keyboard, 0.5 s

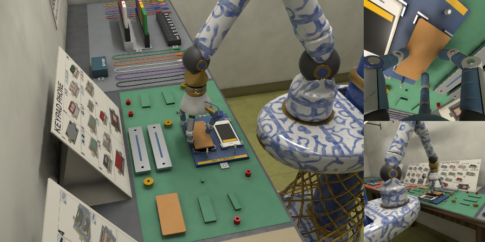R 35 721 868, 1 100 1, -97 1 -22, 59, tips 0 -40 146, 31 20 146, -31 20 146. Base. Camera 768, -1 62 79, 100 1 0

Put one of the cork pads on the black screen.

> d1 f8 w1 x15
